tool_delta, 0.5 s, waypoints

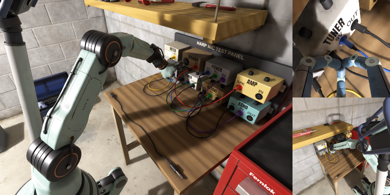R 167 502 821, 63 77 14, -60 59 -54, 3, tips 0 -9 129, 9 5 133, -8 4 132. Base. Camera 535, -3 60 80, 100 6 0

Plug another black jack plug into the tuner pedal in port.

R500506494500500500523t500488504i509506499m491506500
